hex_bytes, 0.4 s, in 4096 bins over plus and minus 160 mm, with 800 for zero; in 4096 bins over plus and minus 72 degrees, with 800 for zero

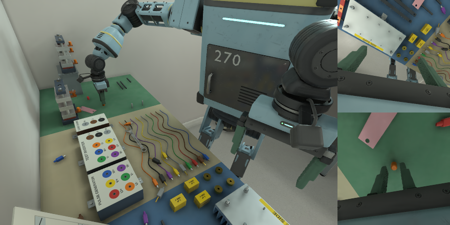R -339 498 822, 0 100 0, -51 0 86, 27. L 199 261 223, 0 100 0, -78 0 63, 110. Base. Camera 529, 2 56 83, 100 -4 0

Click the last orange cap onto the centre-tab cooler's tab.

8037FE899800800800C1E800800800800800800000800800800
